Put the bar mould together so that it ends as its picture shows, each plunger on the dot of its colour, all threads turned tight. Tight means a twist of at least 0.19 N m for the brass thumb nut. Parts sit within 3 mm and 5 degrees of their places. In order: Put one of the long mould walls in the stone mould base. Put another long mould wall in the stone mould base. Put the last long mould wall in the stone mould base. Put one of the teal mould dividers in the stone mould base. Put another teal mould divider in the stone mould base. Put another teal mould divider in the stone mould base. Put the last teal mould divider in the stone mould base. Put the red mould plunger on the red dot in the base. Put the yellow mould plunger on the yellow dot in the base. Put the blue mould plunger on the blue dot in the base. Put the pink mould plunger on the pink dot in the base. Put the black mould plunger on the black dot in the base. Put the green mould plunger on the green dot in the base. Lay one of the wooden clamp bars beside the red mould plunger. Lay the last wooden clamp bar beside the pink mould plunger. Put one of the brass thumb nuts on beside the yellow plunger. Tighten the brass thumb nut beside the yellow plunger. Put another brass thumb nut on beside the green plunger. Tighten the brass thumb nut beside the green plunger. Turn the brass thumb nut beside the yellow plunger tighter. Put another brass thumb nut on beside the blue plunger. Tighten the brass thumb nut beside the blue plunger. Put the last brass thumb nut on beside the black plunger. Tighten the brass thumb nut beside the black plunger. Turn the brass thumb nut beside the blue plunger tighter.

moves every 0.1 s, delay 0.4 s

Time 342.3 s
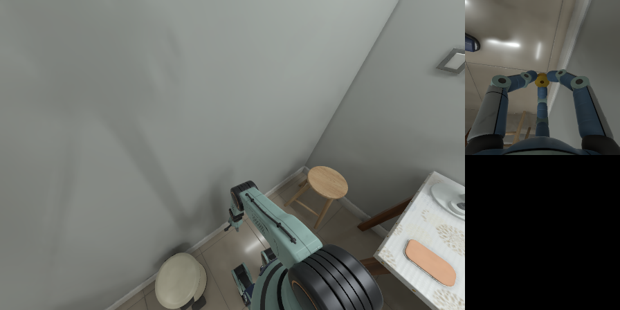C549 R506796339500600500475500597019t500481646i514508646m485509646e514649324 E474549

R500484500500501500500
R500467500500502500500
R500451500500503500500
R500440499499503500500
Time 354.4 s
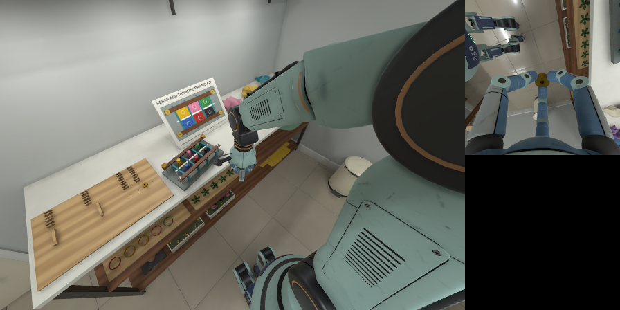C549 R509622332500600500506500600019t500482646i514509646m485509646e540509269 E474549

B524537520
B524538520
B526539521
B526539521
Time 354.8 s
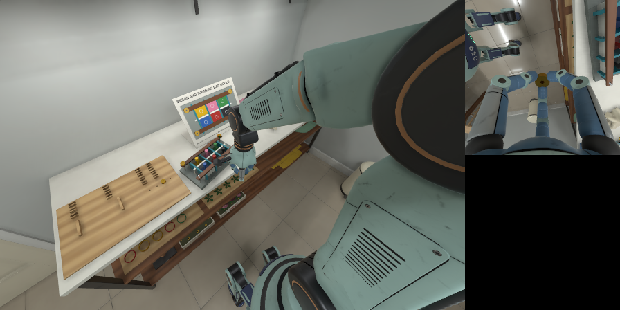C549 R509622332500600500506500600019t500482646i514509646m485509646e540509269 E474549

B526540522
B526540522
B526539522
B525538520
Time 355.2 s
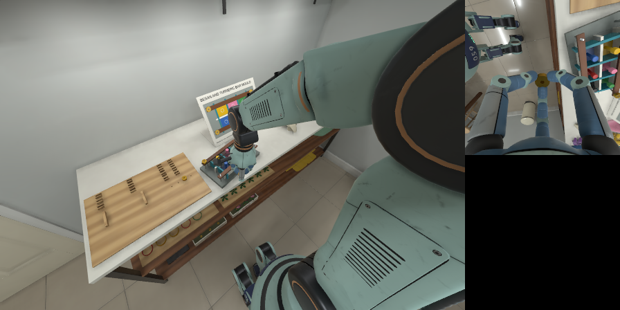C549 R509622332500600500506500600019t500482646i514509646m485509646e540509269 E474549

B524536519
B523535519
B521533518
B519530516
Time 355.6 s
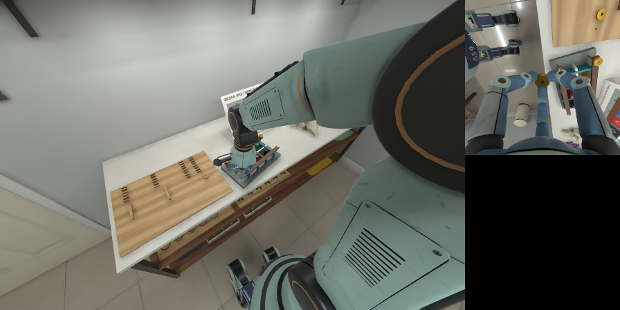C549 R509622332500600500506500600019t500482646i514509646m485509646e541509269 E474549

B518527515
B517524514
B515522512
B512519510
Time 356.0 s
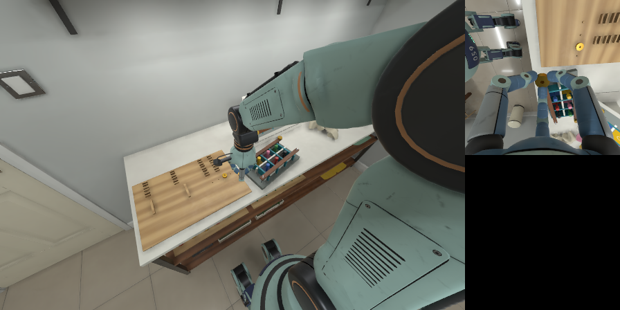C549 R509622332500600500506500600019t500482646i514509646m485509646e541509269 E474549

B510516509
B508511507
B506508504
B503504502
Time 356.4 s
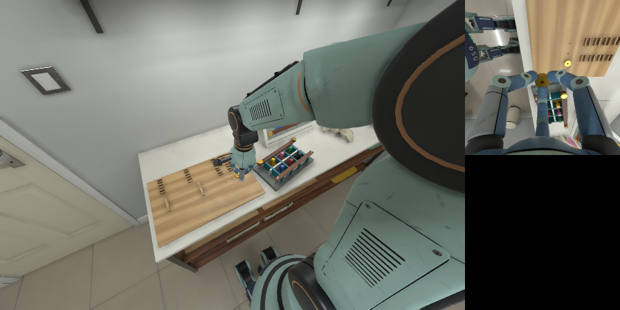C549 R509622332500600500506500600019t500482646i514509646m485509646e541509269 E474549

hold
hold
hold
hold
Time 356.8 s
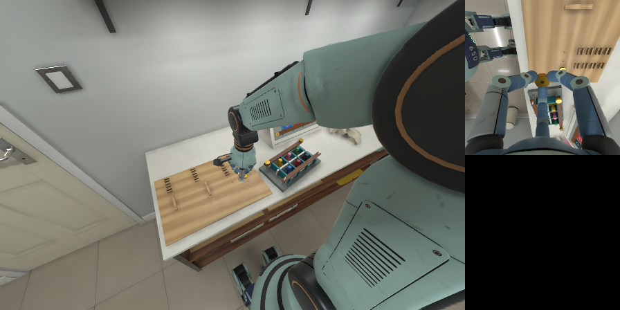C549 R509622332500600500506500600019t500482646i514509646m485509646e541509269 E474549

hold
hold
hold
R508502502500489500500
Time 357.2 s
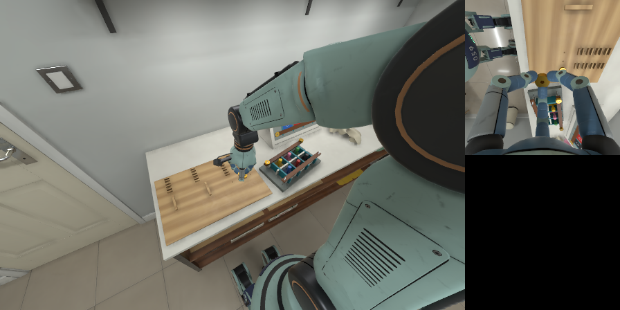C549 R509622332500600500506500600019t500482646i514509646m485509646e540509269 E474549

R517503504500476500500
R526505507500463500500
R532507509500453499500
R535508509500448499500
R535507509500448499500
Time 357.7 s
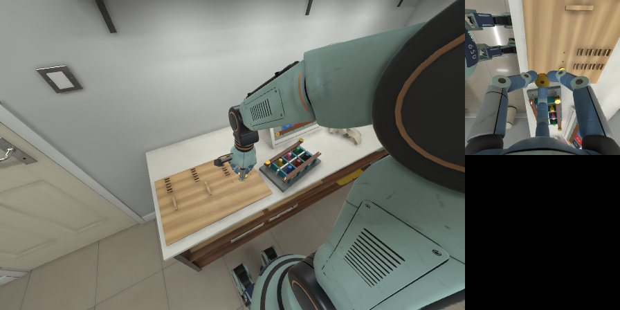C549 R511623333500600500495500600019t500482646i514509646m485509646e541509269 E474549

R536507509501448499500
R536508509501448499500
R535508509500448499500
R536507509500447499500
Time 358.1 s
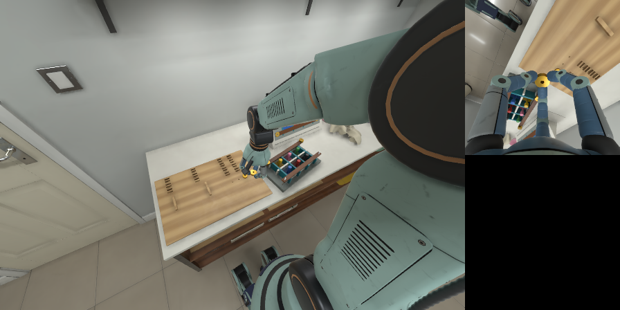C549 R524626337499600499433500574019t500482646i514509646m485509646e541510271 E474549

R535507509500449499500
R535508509501448499500
R536508509501447499500
R534510509500450499500
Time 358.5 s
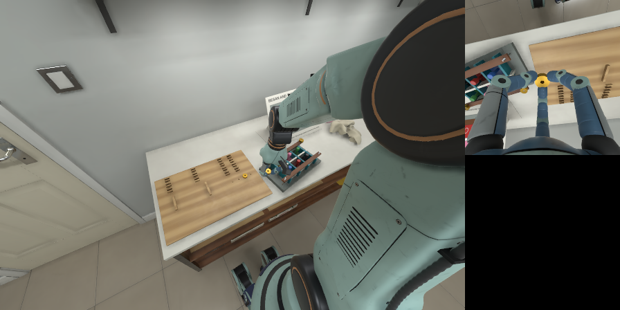C549 R540629341499600499400499505019t500482646i514509646m485509646e542511276 E474549

R526520507500462499500
R517529504500475499500
R508528502501487499500
R502520501501496499500
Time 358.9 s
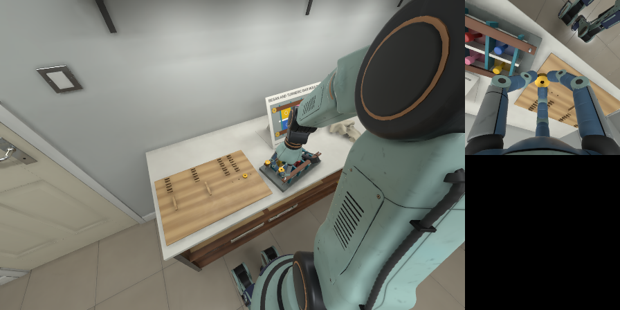C549 R555632345499600499425498434019t500482646i514509646m485509646e545513283 E474549

R500509499
R500503499500500500500
R500500500
hold
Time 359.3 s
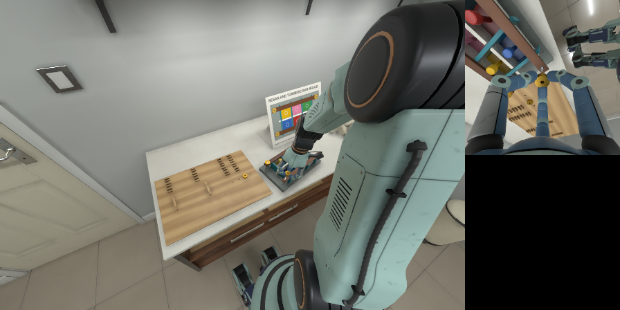C549 R561643347499600499450499413019t500482646i514509646m485509646e547516292 E474549

hold
R499504500500499500500
R499508500
R500507501500499499500
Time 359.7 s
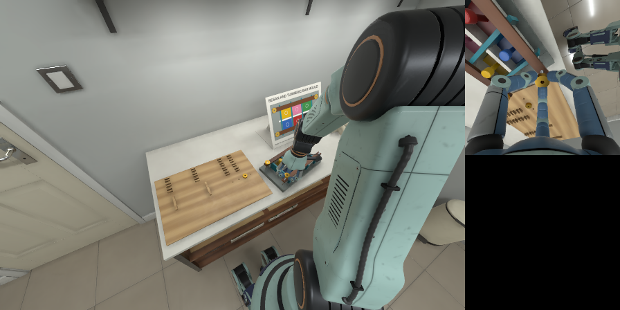C549 R561645347499600499450499413019t500482646i514509646m485509646e548517292 E474549

R500504500
R500503500
R500503500
R500503500
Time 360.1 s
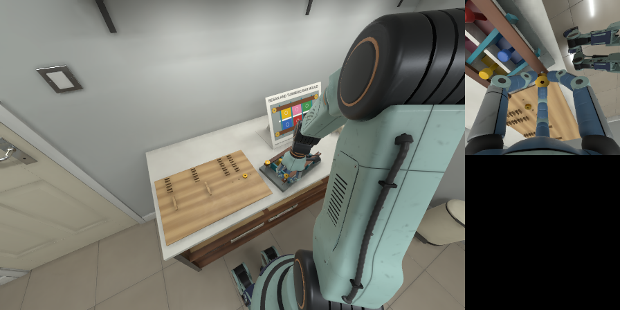C549 R561647347500600499451499413019t500482646i514509646m485509646e548517294 E474549

R499503500501500500500t499508497
hold
hold
hold
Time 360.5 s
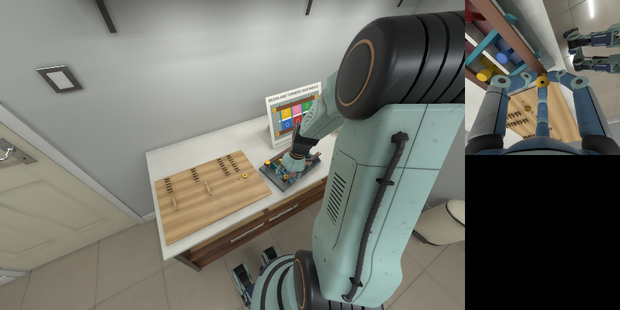C549 R561649347500600499451499413019t500482646i514509646m485509646e548518295 E474549

R500502500t499515493i480490488m520488488
R500505500500504500500t499521489i473486481m527484481
R500504500500525500500t499521489
R500501500501547500500t499520489i473486481
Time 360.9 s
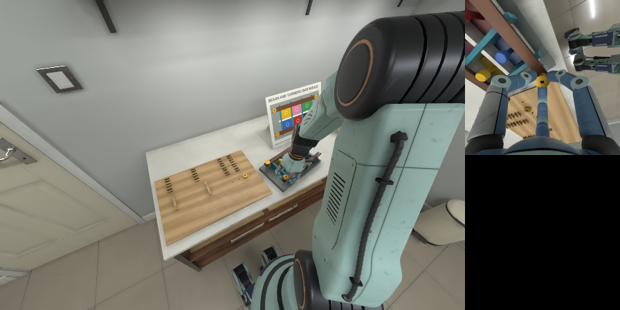C549 R561649347500600500451500413020t500481646i514509646m485509646e548518295 E474549

R500501500501557500500t499520489m527483480
R500501500500561501500t499520489
R500501500500560501500
R500501500500559501500
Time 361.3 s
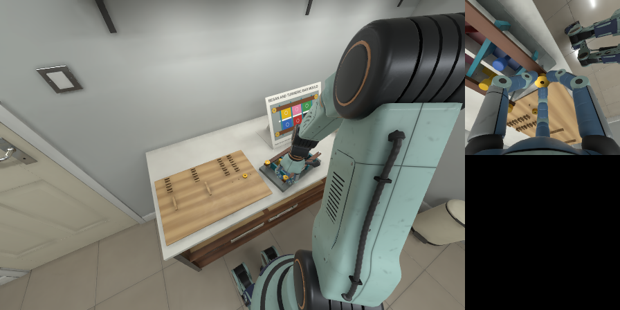C549 R561650347500600500424501435018t500483645i515507646m486509646e548518296 E474549

R500501500500560500500
R500501500500560500500t499519489i472489481m526482480
R500501500501560501500
R501501500501559501500
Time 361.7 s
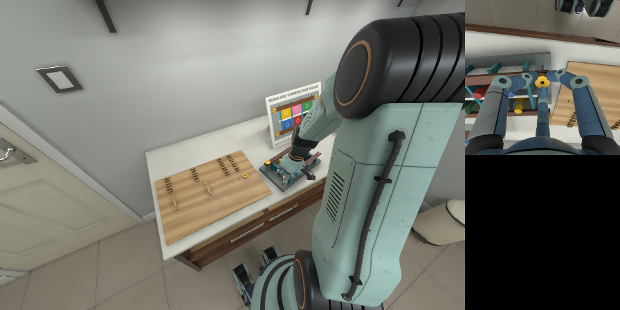C549 R561650347500600500402500519018t500483645i515507646m486510646e548518296 E474549

R501501500500561501500
R500501501500560501500
R501501500500560500500
R501501500500559500500t499519490i472490482m526481480
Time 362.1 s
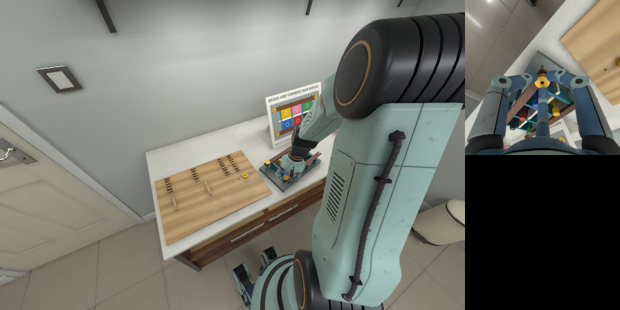C549 R561650347500600501453500588018t500483645i515507645m486510646e548518296 E474549

R501501500500560501500
R501501500501560501500
R501501499501559500500
R500501499500560500500
